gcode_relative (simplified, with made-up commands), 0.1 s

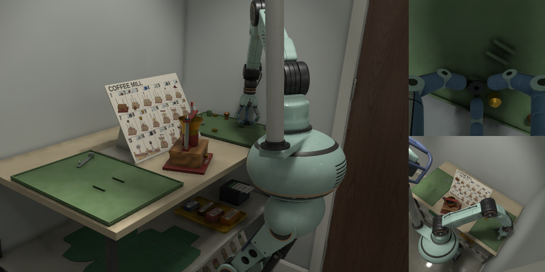R 324 -405 19, 0 0 -100, 100 1 0, 32, tips 0 -24 133, 21 12 132, -21 12 133. Base. Camera -533 1267 563, 52 -79 -32, -82 -56 6

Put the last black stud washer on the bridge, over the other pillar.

G91 G1 X0.0 Y0.0 Z0.0 A0.0 B0.0 C0.0 S30.1
M100 (thumb) 0.0 3.1 0.0
M100 (index) -1.5 -1.1 0.1
M100 (middle) 2.0 -1.1 0.0
